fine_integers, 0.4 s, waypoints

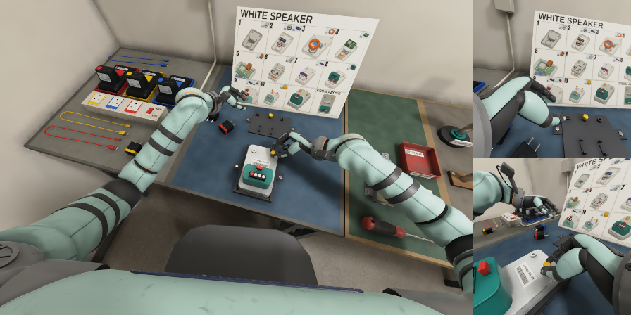R 415 -88 57, -24 74 -63, 95 32 1, 3, tips 13 27 105, 13 49 106, 6 37 55. L 574 18 97, 13 -77 -62, -99 -16 0, 17, tips 13 -19 105, 13 -60 105, 5 -37 62. Base. Head 4 54. Camera 134 4 539, 47 4 -88, 7 -100 -1
41478,-8807,5733,-13619,-19009,-6619,291,1257,2747,10465,1314,4897,10598,575,3700,5482,57450,1784,9677,18396,-15611,8942,1652,1274,-1896,10474,1323,-5958,10520,533,-3657,6209,0,0,0,714,9466

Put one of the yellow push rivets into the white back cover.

41496,-8745,5123,-13621,-19020,-6614,0,1294,3578,10248,1423,4080,10349,569,3696,5465,57441,1785,9681,18396,-15610,8941,1653,1290,-1880,10479,1330,-5951,10550,533,-3657,6157,17,2,1,715,9464
